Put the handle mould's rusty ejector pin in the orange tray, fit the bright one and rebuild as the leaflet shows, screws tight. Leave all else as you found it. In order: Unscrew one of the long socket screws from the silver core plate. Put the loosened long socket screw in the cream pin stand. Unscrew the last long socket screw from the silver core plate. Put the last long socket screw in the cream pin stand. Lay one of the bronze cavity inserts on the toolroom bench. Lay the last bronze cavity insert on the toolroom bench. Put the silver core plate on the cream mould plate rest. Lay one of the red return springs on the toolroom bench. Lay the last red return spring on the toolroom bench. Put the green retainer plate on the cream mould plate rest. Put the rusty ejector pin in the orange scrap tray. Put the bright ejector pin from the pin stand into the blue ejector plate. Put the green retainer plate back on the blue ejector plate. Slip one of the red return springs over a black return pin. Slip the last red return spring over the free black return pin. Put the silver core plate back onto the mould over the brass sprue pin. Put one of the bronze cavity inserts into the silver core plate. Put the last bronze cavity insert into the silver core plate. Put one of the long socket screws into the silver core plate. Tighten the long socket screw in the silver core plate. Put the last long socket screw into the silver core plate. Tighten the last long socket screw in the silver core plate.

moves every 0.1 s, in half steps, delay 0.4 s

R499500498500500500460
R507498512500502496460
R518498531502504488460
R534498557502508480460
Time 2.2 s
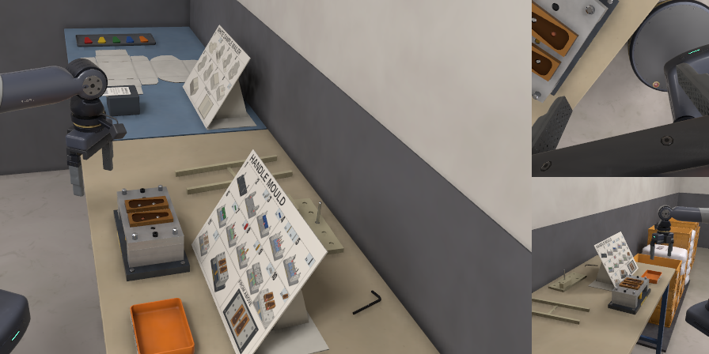C530 R418667519500600500473500404110e348602470

R545498579502512471460
R553498592505512465460
R554496594506512465460
R555494596507512466460
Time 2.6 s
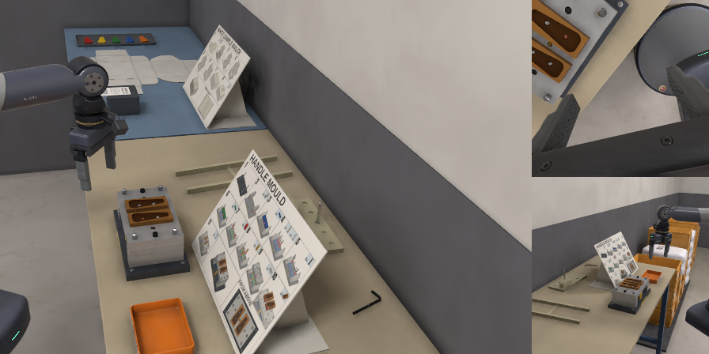C530 R421667524506600500470502404087e350602471

R554494594507512466466
R555494596508512464500
R552492595510510463500
R552492595511510465500
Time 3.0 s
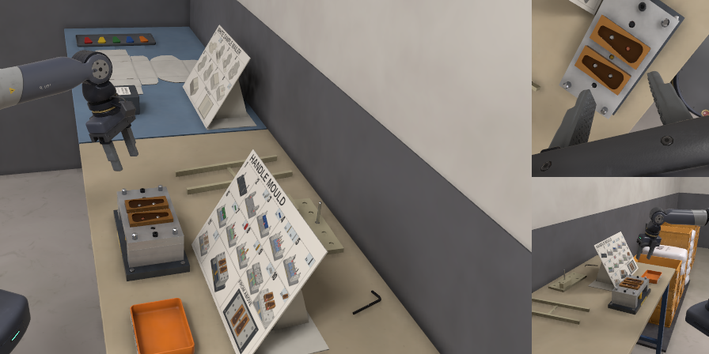C530 R432667545530595501464513408051e356604480

R554490594511510465500
R555490596511510465500
R553490597513510464500
R552490595513508464500
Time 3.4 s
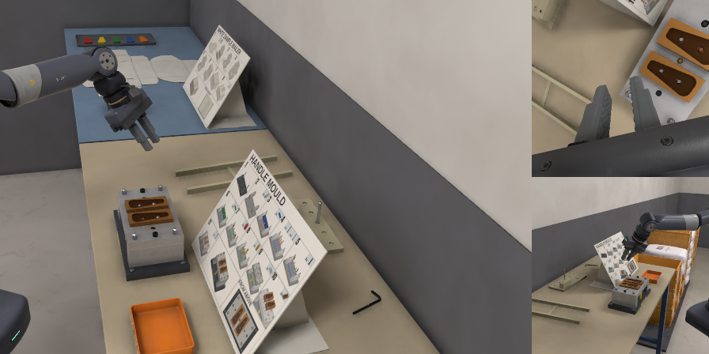C530 R444666566554584503461528412022e363608493

R552490595513508464500
R551490593513508464500
R549490592513506466500
R542490576511504471500
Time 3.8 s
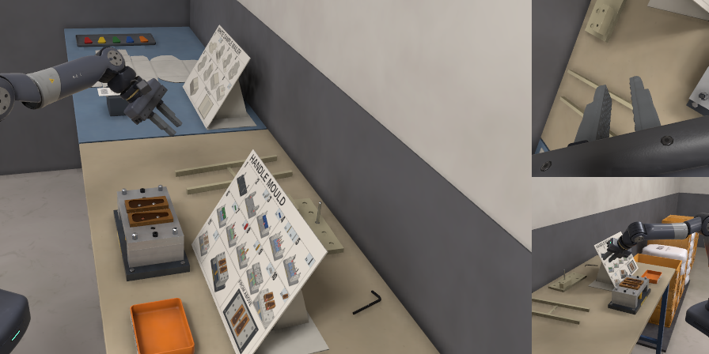C530 R455664588574568504464545418022e369616509

R530492554508502479500
R517492530507502486500
R508496509
hold
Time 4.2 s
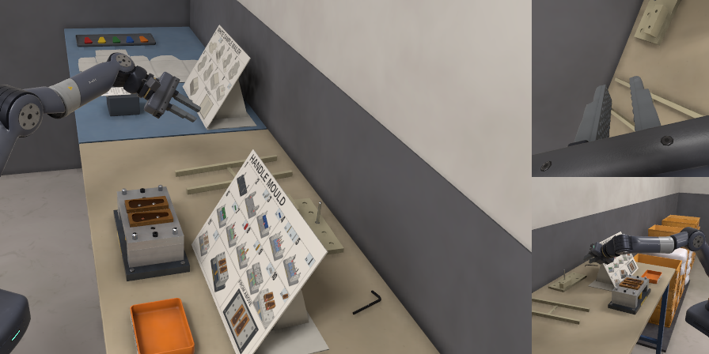C530 R466663609588547505472560425022e375632527

R501498497
hold
hold
R498496496
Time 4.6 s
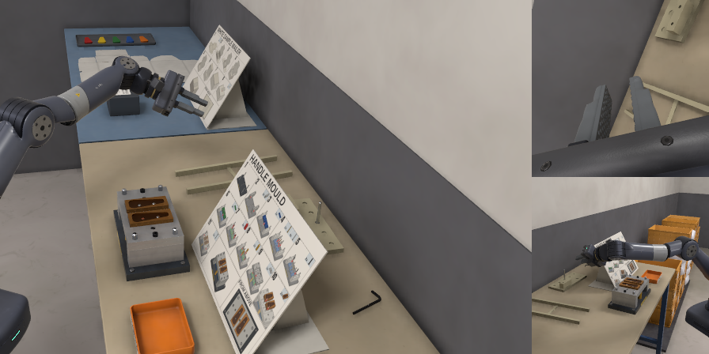C530 R469662614592540506476565428022e378642534

R498486496e501488502
R499472498e501476502
R499460498e501464502
R499454498e501460502
R498446496e501460502
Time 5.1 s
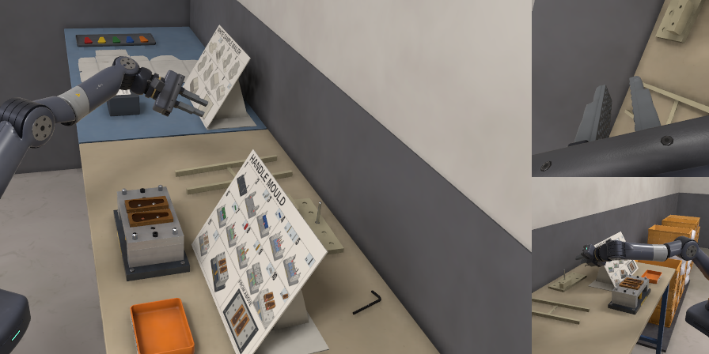C530 R469661614592540506477565428022e378642534

R498450496e501464502
R499456498e501466502
R499458498e501464502
R499458498e501462502
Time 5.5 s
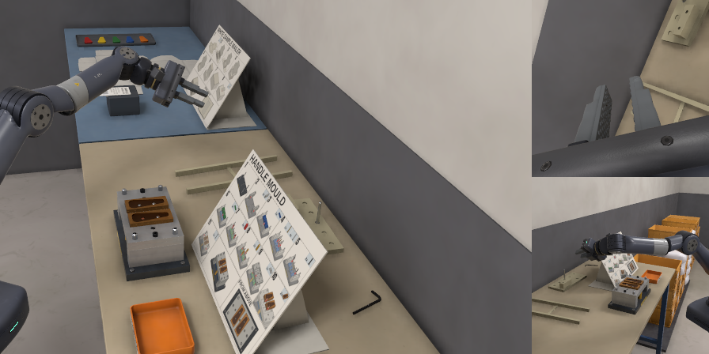C530 R469653615592540506477565428022e378634534

R499458498e501462502
R499458498e501460502
R498456496e501460502
R498456496e501462502
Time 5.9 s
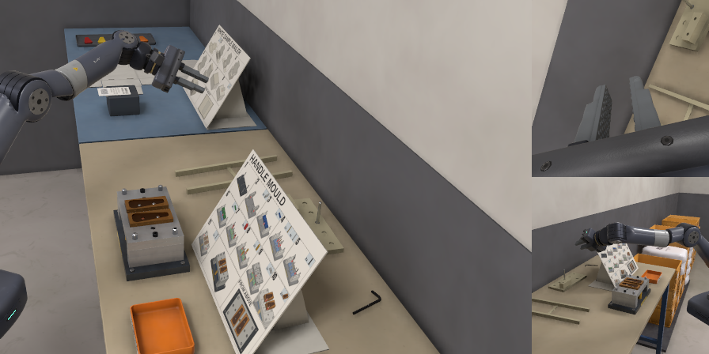C530 R469643614592540506477565427022e378625535

R499460498e501462502
R499458498e501460502
R498456496e501460502
R498458496e501462502
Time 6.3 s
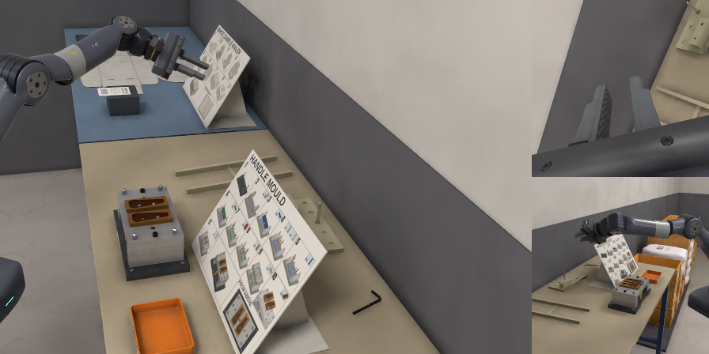C530 R469634614592540506477565427022e378616535

R499468498e501462502
R499480498e501472502
hold
hold
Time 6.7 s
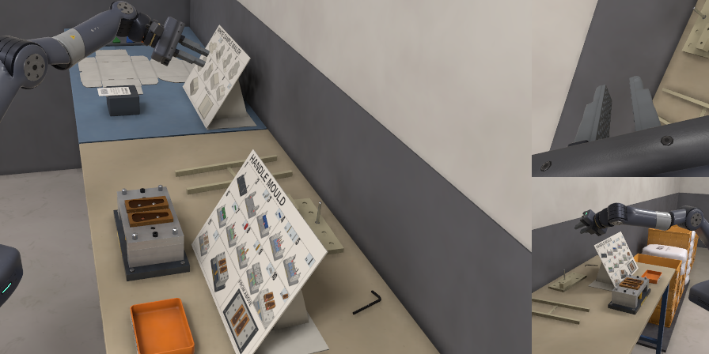C530 R469625614592540506477565428022e378606534

hold
hold
hold
R500496496
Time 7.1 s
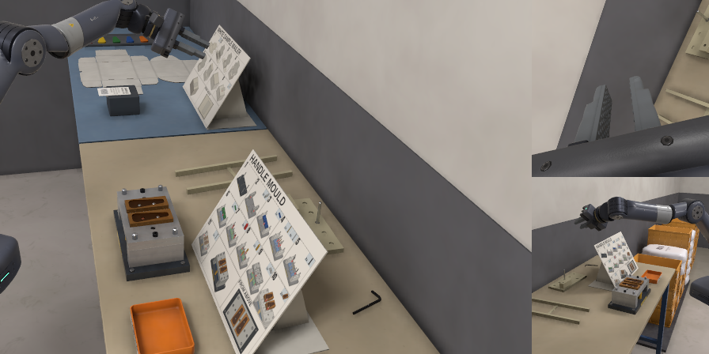C530 R469621615592540506477565427022e378600534

R499496494
R500498491 B501501502
R502498488 B501502503
R503498486500502500500 B501503504
R503498481 B501504504
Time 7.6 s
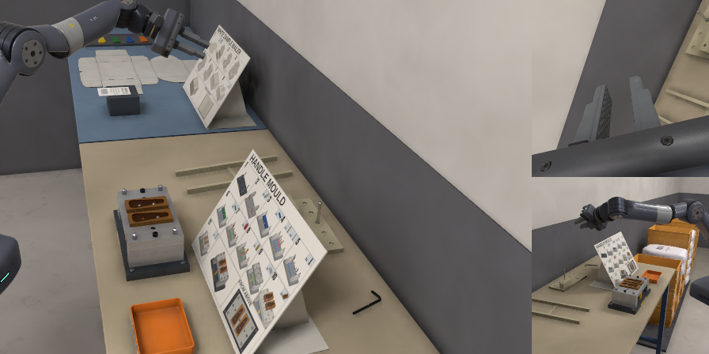C530 R469620614592540506477565427022e378600534

R504498479499502498500 B502505505
R505498476500502500500 B502505506
R504498474500504500500 B503506508
R505498467500504500500 B503507509
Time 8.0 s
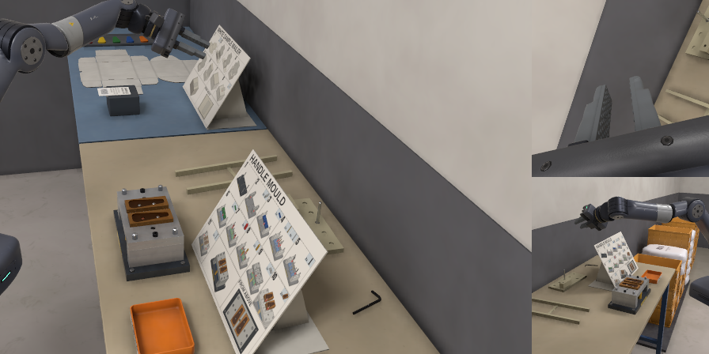C530 R469620614592540506477565427022e378599534

R507500466500504500500 B503508509
R508498464500504500500 B503508509
R507498462500504500500 B503508511
R510498457500506500500 B504509512
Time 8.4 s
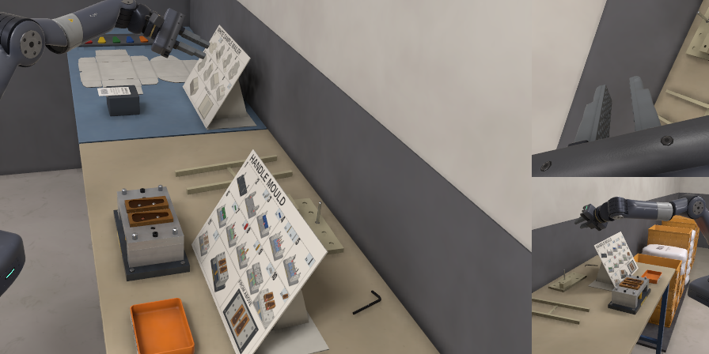C530 R469620614592539506477565427022e378595534

R509498455500506500500 B504510512
R511500454500506500500 B504511513
R510498452500506500500 B505512514
R511498450500506500500 B505512515
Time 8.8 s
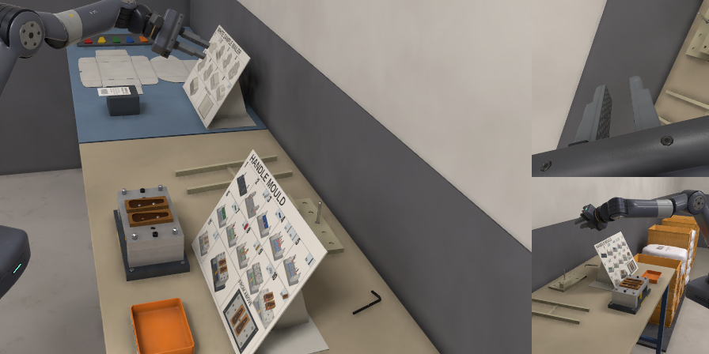C530 R469621614592539506477565427022e378589534

R514498446500506500500 B505512515
R512496442500506500500 B505513516
R512498442501508502500 B505513517
R514500442501508502500 B505514517
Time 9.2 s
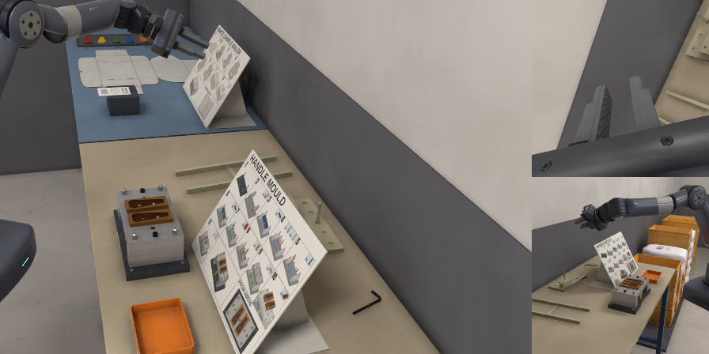C530 R469620614592539506477565427022e379584534

R513498440500508500500 B506514517
R513498440500508500500 B506515518
R516500436500508500500 B506515518
R513498435500508500500 B506515518
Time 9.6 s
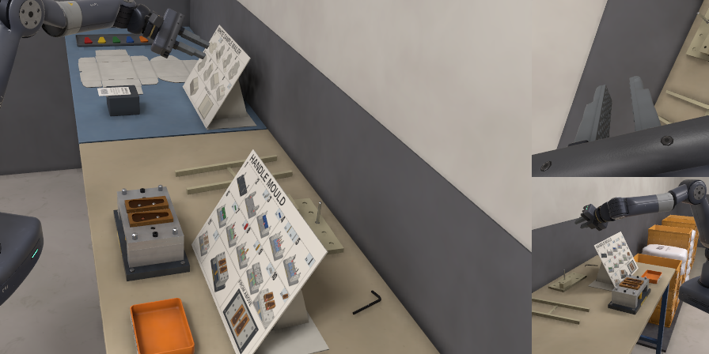C530 R469620614592539506477565427022e379580535

R514498433500508500500 B506515519
R514498433500508500500 B506516520
R515500435500508500500 B506516520
R515500435500508500500 B506515519
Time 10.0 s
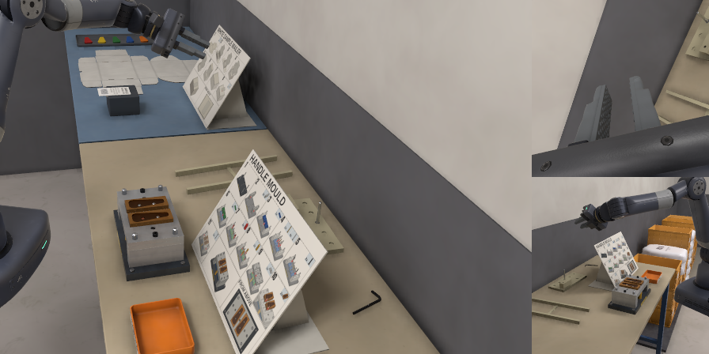C530 R469620614592539506477565427022e380576536

R516498432500508500500 B507515519
R514498433500508500500 B507516520
R514498433500508500500 B506517520
R514498433500508500500 B506517520
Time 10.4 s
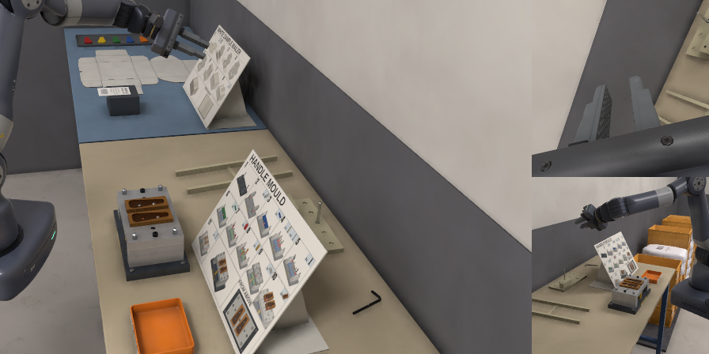C530 R469620614592539506477565427022e380571537

R514498433500510500500 B506516519
R516500432500510500500 B506515519
R514498433500508500500 B506515519
R515498435500508500500 B506515519
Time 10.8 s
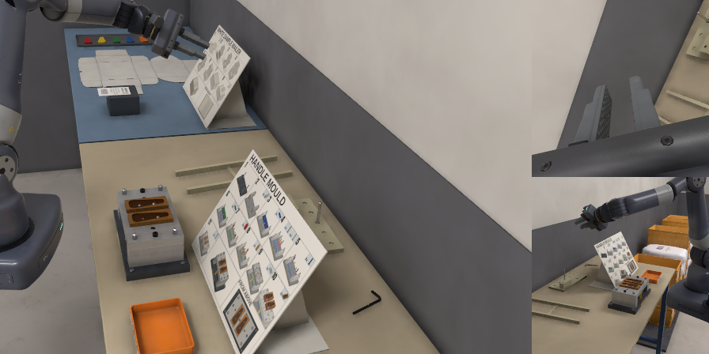C530 R469620614592539506477565427022e380568538

R516498436500508500500 B506516519
R514500437498508501500 B506515519
R512500438498508501500 B506515518
R514498437500508500500 B506514518
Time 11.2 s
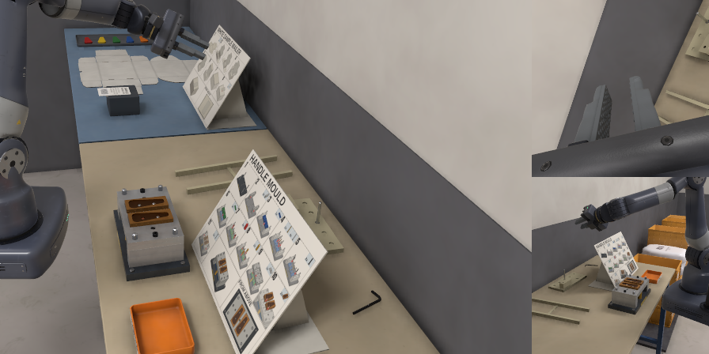C530 R469620614592539506477565427022e380565539

R514500442500506500500 B506514517
R514500442500506500500 B506514517
R512498442500508500500 B505513516
R512498447500508500500 B505512515
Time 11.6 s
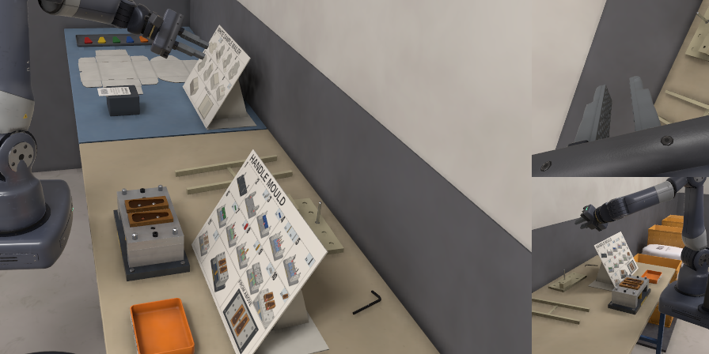C530 R469620614592539506477564427022e379563541

R512498447500506500500 B505512515
R513500449500506500500 B505512515
R511500454500506500500 B504511514
R511500454500506500500 B504510513
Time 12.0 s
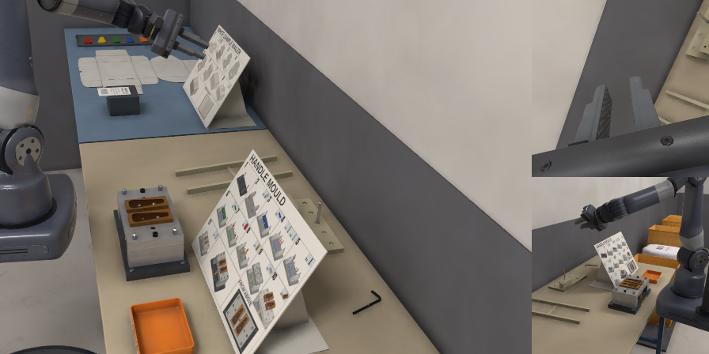C530 R469620614592539506477564427022e377562543

R510498457500506500500 B504510512
R509498461 B504509511
R509500466500504500500 B503509510
R509500466 B503508510
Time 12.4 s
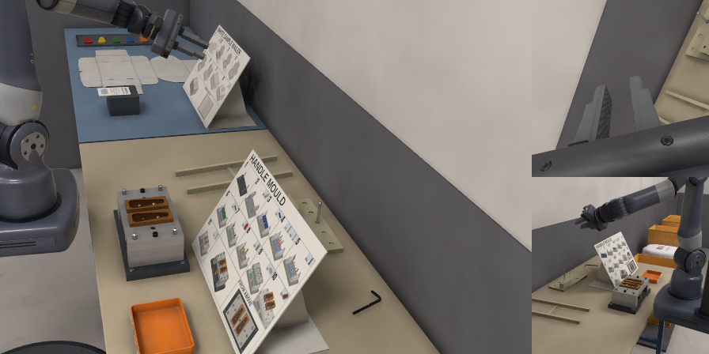C530 R469620614592539506477564427022e376561544

R506498469500504500500 B503507509
R507498471500504500500 B503506508
R505500476500504500500 B502506507
R504500479 B502505506
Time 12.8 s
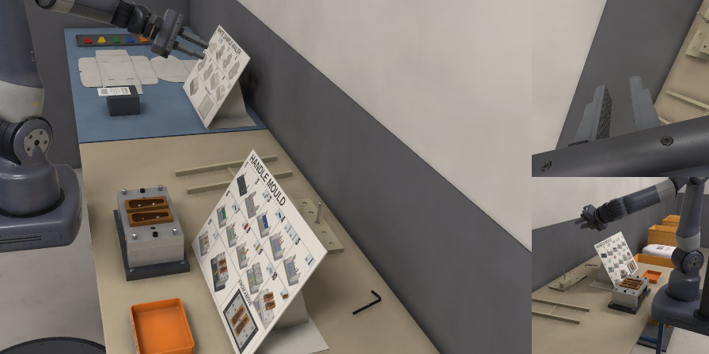C530 R469620614592539506477564427022e374561545

R503498481 B502504505
R506498484500502500500 B502503504
R503500488 B501502503
R500500491 B500502502
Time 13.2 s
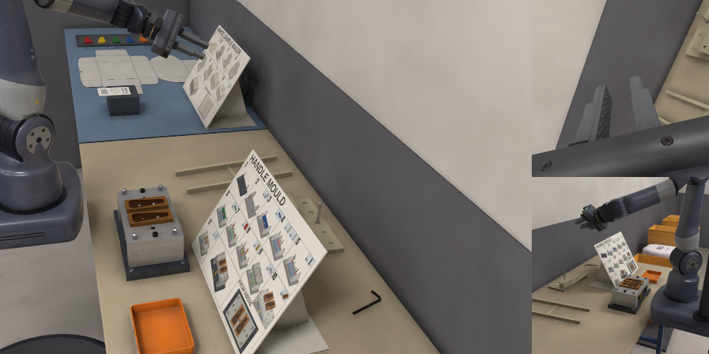C530 R469620614592539506477564427022e373561546

R501498493
hold
R501500497
hold
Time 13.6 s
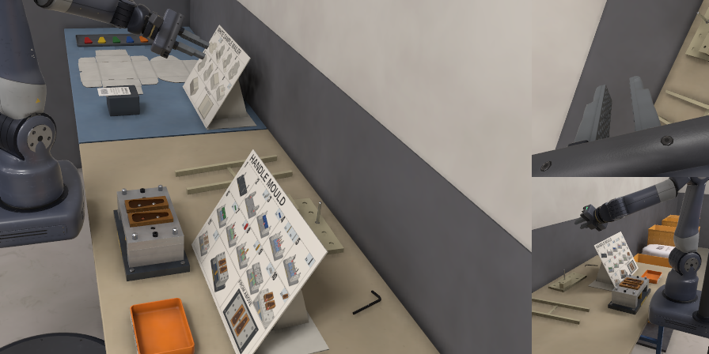C530 R469620614592539506477564427022e372561547

hold
R493516488503502507500
R483536477507504517500
R475556467509506526500
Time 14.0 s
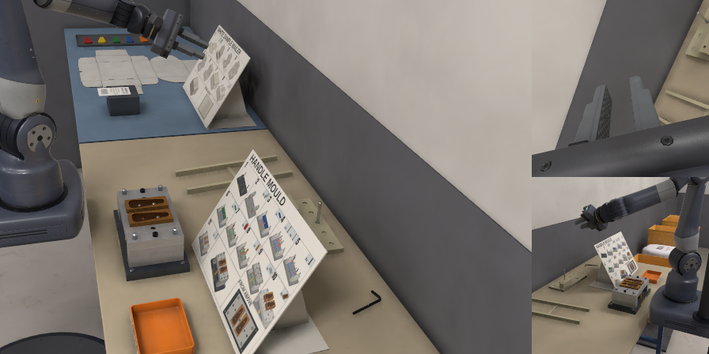C530 R469620614592539506477564427022e372561547

R467570460510506533500
R464574457511508535500
R464574457511510535500
R464574457511512536500
R461572456510512537500
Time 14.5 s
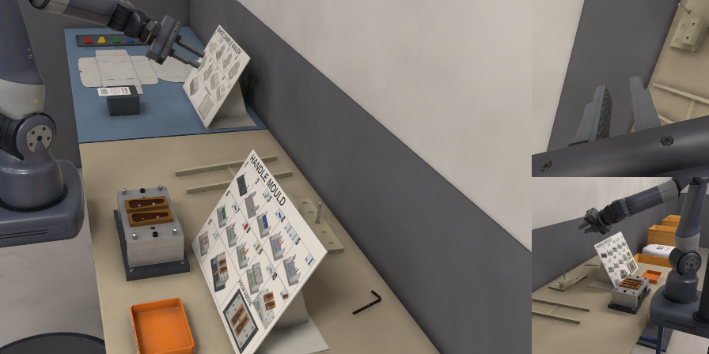C530 R466628610587549505468564430022e370561545

R462572458509512535500
R462574458506512534500
R461574456506512534500
R461570456506514534500
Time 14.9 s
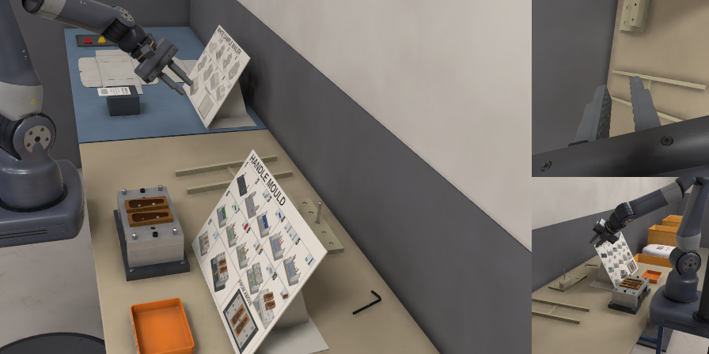C530 R457646599569572505444557440022e367561542

R461570456505516537500
R462570458504514535500
R459570457503514536500
R459568457502516534500
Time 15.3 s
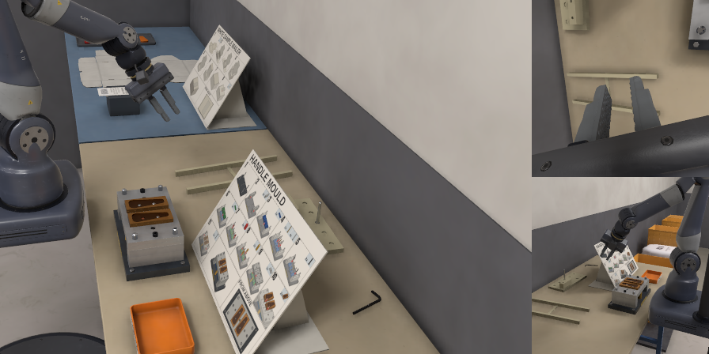C530 R449660591551586503428545447022e367561543

R462568458502516534500
R463564459499516533500
R471548469498512525500
R480532478498508516500
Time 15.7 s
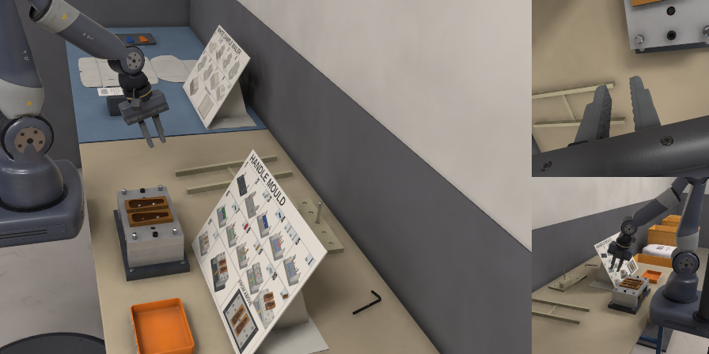C530 R441676582527596502413525458022e373561547

R488516488500504509500
hold
hold
hold
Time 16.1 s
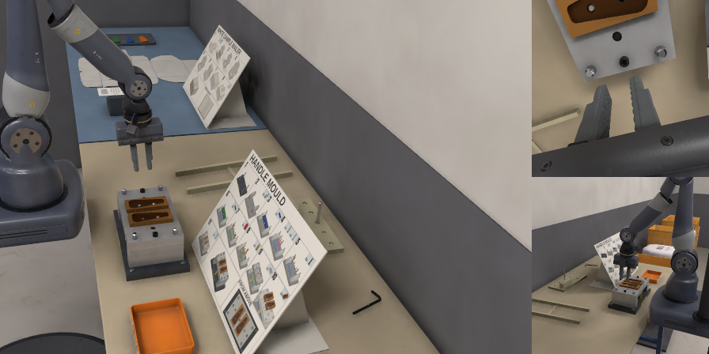C530 R433689573504600500405504468022e385562552

R504518498
R507538497
R507548497500502500500
R506548498
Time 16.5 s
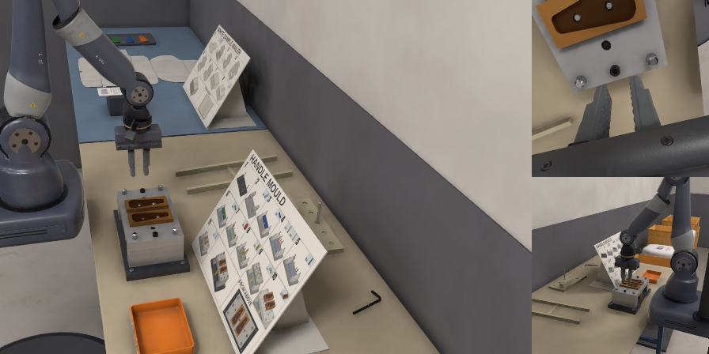C530 R432692572500600500405500470022e388563553

R504536498
R502520499
R500508500
R499502498
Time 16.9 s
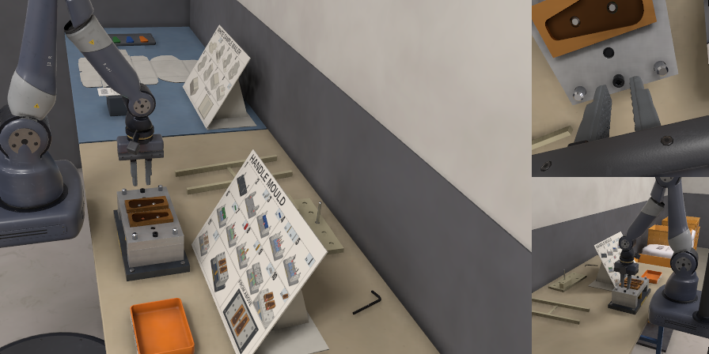C530 R433700572500600500404500471022e396565556

R499500498502500499500
R499500498502500499478
hold
R500498500
